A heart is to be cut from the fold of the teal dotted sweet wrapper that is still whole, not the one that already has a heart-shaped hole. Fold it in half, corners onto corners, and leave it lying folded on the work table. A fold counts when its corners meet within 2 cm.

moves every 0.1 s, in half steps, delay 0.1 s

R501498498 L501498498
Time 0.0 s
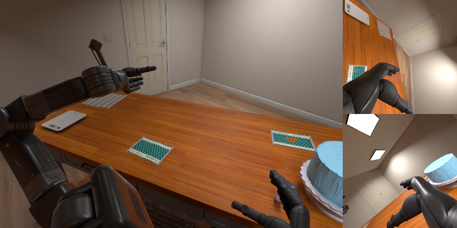C529 R543589318453503588585473546096t515488623i521606624m504606625r487607622l472604602e570657224 L473548414580500560554457428096t515512623i521394624m504394625r487393622l472396602e379569362

R500492497 L500492497
R498478496501500498500e495478494 L496478495e493476487
R496460495e488460486 L493460492501500498500e489450479
R495446494e485444483 L493444492e488432476
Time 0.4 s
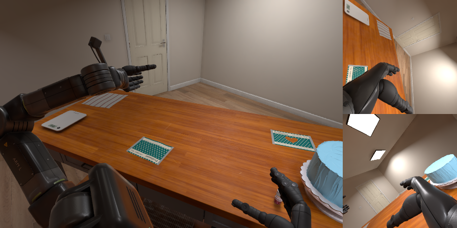C529 R543586318453503588585472546096t515488623i521606624m504606625r487607622l472604602e570655224 L473545414580500560554456428096t515512623i521394624m504394625r487393622l472396602e379568361

R496442495e490440490 L496440495e494430478
R500446500e492444491 L500444500e497434480
R503452502e490450490 L503452502e497440485
R503460502e487456487 L503460502e496444489
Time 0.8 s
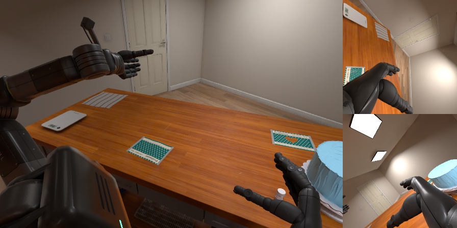C529 R542574317453503588584472546096t515488623i521606624m504606625r487607622l472604602e568643221 L472533413580499560554456428096t515512623i521394624m504394625r487393622l472396602e378554356

R503458500e486456489 L504458501e497444490
R503460500e487456490 L503458500e500444490
R503462500e487458490 L504462501e500444490
R506476502499500502500e484468485 L506474502e498450493
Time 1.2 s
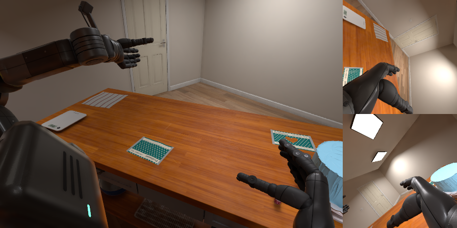C529 R542565318453503588584472546096t515488623i521606624m504606625r487607622l472604602e565634219 L472525413580499560554456428096t515512623i521394624m504394625r487393622l472396602e377542354

Re489482489 L506490502499500502500e500468497
hold
hold
L502496501
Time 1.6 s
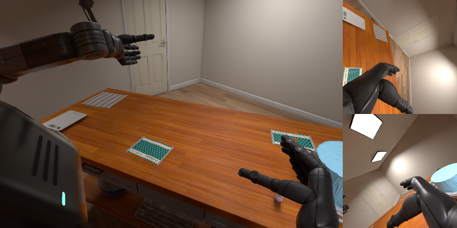C529 R542564318453503588585473546096t515488623i521606624m504606625r487607622l472604602e563630217 L473523414580500560554456428096t515512623i521394624m504394625r487393622l472396602e377535353

hold
hold
Lm500501500
Li498500500m500515500r500508501l500501501
Li496500500m500547485r500538496l502520507
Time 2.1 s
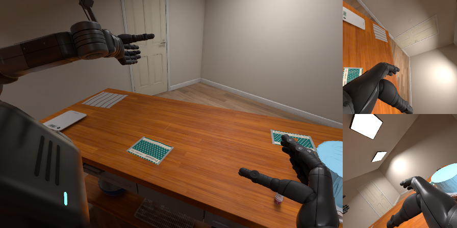C529 R542564318453503588585472546096t515488623i521606624m504606625r487607622l472604602e563630217 L473523414580500560554456428096t515512623i521394624m504395625r487393622l472396602e377535353

Li495500500m501555465r502563471l505552498
Lm502542453r502554450l507563471
Li498500500m502518464r502527451l505542452
Lr501505473l502514464
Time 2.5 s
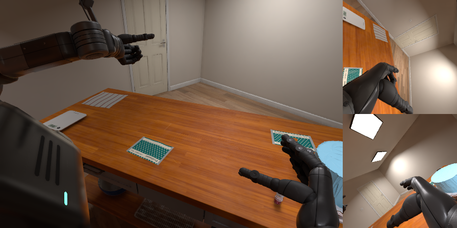C529 R542564318453503588585472546096t515488623i521606624m504606625r487607622l472604602e563630217 L473523414580500560554456428072t515512623i516396624m505454585r489459584l478458589e377535353

Ll500499482
Lr501500498l500499496
Rt505503501i500503499 Lr500500498l500499497
Rt534524502i501513494m500508499r500503499 Ll501500498
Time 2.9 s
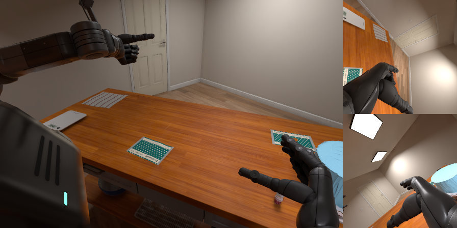C529 R542564318453503588585472546096t515488623i521606624m504606625r487607622l472604602e563630217 L473523414580500560554456428072t515512623i516395624m506457575r490460567l478461561e377535353

Rt557554489i503522488m500522494r499512496l498504497
Rt553580469i505532477m500535486r497525488l494507495
Rt516588454i504526479m500532484r496528484l491513489
Rt485567461i503514487m501521486r497519486l490516486
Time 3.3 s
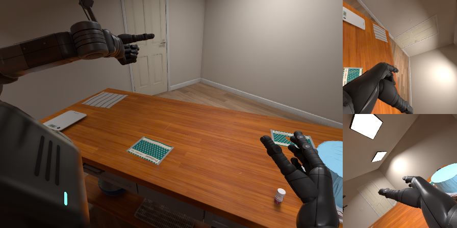C529 R542564318453503588585473546068t579552605i525633608m504635616r486625614l469607601e563630217 L473523414580500560554456428072t515512623i516395624m506457575r490460566l479461560e377535353

Ri501504495m501512489r498510491l494511489
Ri501503496m500507493r499507493l497506493
Rt493504498r499506493l499503496
Ri500502498l498505494 L500498500
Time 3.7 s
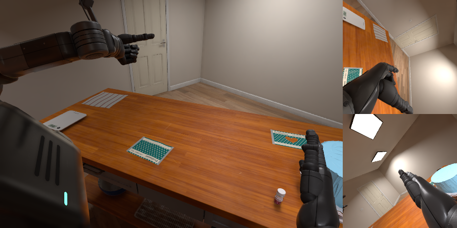C529 R542563318453503588585472546030t558603575i527643598m504653603r483642601l462618591e563630217 L473523414580500560554456428072t515512623i516395624m506457575r490460566l479461560e377535353

Rl499504495 L495502506495498494500
L485508519486494482500
Rl499502497 L474516533477490467500
Rr500500501 L464526548468484456500e488540536
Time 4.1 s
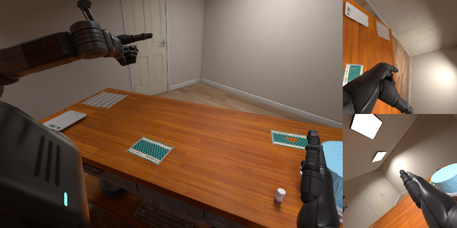C529 R543564318453503588585472546030t556604574i527644597m504653602r483644597l461620589e563630217 L471524416578497562552447433072t515512623i516395624m506457575r490460566l479461560e376536354

L455538559459478446500e488552546
L449556570447474437500e488564551
L446576574438468430500e489574554
L447596573432462425500e492586557
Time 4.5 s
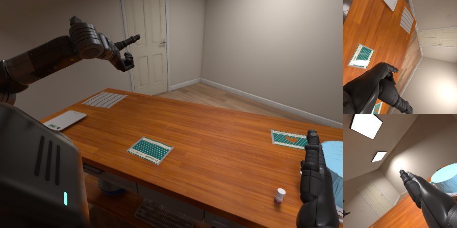C529 R542564318453503588585472546030t556604574i527644597m504653602r483644598l460620588e563630217 L460533430564490576531413462072t515512623i516395624m506457575r490460566l479461560e374546362

Rr500500499 L453614568424456424500e497592556
L462634559419454425500e503602555
L472648547414450429500e511604551
Rr500501500 L487654530410448436500e518608546
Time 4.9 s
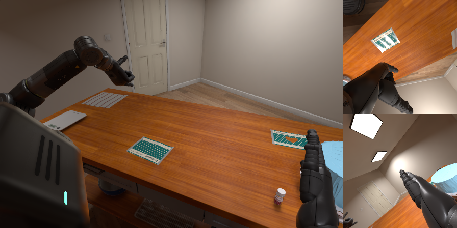C529 R542563318453503588585472546030t556604574i527644597m504653602r483644597l460621588e563630217 L450559444537510592482403518072t515512623i516394624m506457575r490460566l479461560e373566374

L500658513407448444500
Rl500502497 L514652495410452454500
L523640483412454460500e533600526
L529626472417458470500e534590518
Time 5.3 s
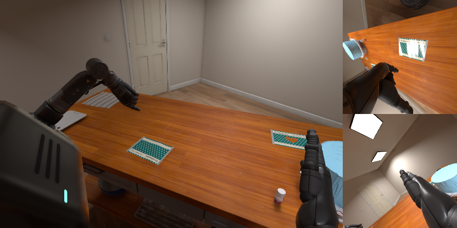C529 R542564318453503588585472546030t556604574i527644597m504653602r482645597l460620588e563630217 L450593446518558579437445555072t515512623i516394624m506457575r490460566l479461560e377588382

L533608467424464477500e536582512
R501498498 L531586463437472484500e534570508
L528568466447478490500e529556505
L525550471459484494500e523540503
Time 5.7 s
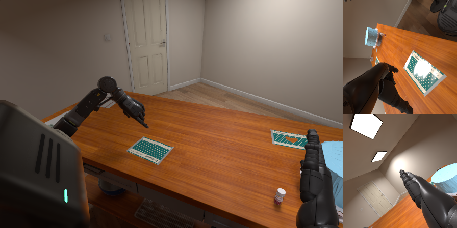C529 R543564318453503588585473546030t556604574i527644597m504653602r483645598l461620588e563630217 L456616438514588545418485555072t515512623i516394624m506457575r490460566l479461560e385605385

L517528481472488497500e516524502
L510514487486494499500e509512502
Le503506500
L500498497
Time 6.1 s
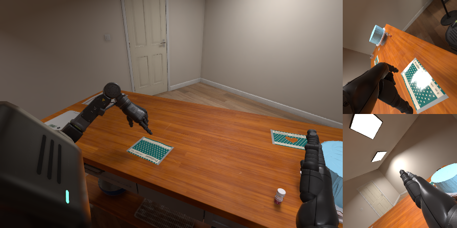C529 R543564318453503588585473546030t556604574i527644597m504653602r483645598l461620588e563630217 L459623434513595530414496551072t515512623i516394624m506457575r490460566l479461560e388611386

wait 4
L501496498
L501494496
hold
hold
